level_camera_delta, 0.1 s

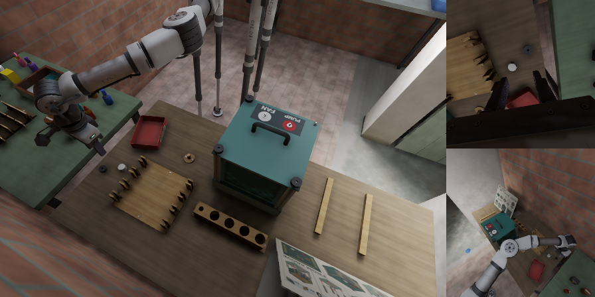R -394 602 383, 0 100 1, -87 0 49, 44. Base. Camera 748, 3 84 54, 100 -3 0

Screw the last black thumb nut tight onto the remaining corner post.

R476536493500476500500
